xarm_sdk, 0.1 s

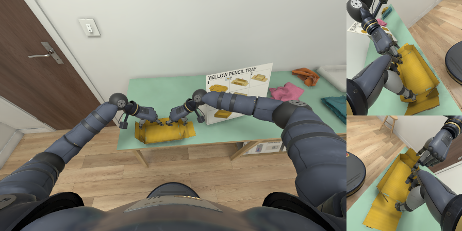R 480 -22 70, 0 -1 -100, -14 99 -1, 42, tips 15 4 124, 16 79 110, 6 44 74, -10 40 66, -21 39 60. L 459 116 96, 0 -1 -100, -14 99 -1, 71, tips 15 12 123, 15 -104 124, 6 -44 75, -10 -40 66, -22 -39 60. Base. Head 0 55. Camera 123 -1 674, 57 0 -82, 0 -100 0
right.set_servo_cartesian([480.0, -21.6, 69.7, -179.6, 0.1, -172.2])
right.set_gripper_position(369)
right.move_thumb(15.5, 4.4, 123.6)
right.move_index(16.1, 78.6, 110.4)
right.move_middle(5.9, 43.6, 74.4)
right.move_ring(-10.0, 40.1, 66.3)
right.move_little(-21.4, 39.1, 59.9)
left.set_servo_cartesian([459.4, 115.9, 96.5, -179.6, -0.2, -171.8])
left.set_gripper_position(626)
left.move_thumb(15.0, 11.8, 123.0)
left.move_index(15.1, -104.1, 124.2)
left.move_middle(6.4, -43.6, 74.6)
left.move_ring(-9.8, -40.3, 66.1)
left.move_little(-21.5, -39.3, 59.7)
base.move(0.0, 0.0, 0.0)
head.move(0.0, 55.0)

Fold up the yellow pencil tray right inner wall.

right.set_servo_cartesian([485.8, -52.8, 65.4, -180.6, -0.2, -172.2])
right.set_gripper_position(272)
right.move_thumb(16.0, 15.4, 107.8)
right.move_index(16.3, 78.0, 107.5)
right.move_middle(5.9, 43.5, 73.6)
right.move_ring(-10.0, 40.4, 66.5)
right.move_little(-21.0, 39.0, 60.3)
left.set_servo_cartesian([460.3, 102.1, 74.3, -181.4, -0.1, -171.8])
left.set_gripper_position(625)
left.move_thumb(15.0, 11.9, 123.5)
left.move_index(15.2, -105.3, 124.2)
left.move_middle(6.4, -43.6, 74.7)
left.move_ring(-9.8, -40.3, 66.2)
left.move_little(-21.4, -39.3, 59.8)
base.move(0.1, 0.0, 0.0)
head.move(-0.1, 54.9)
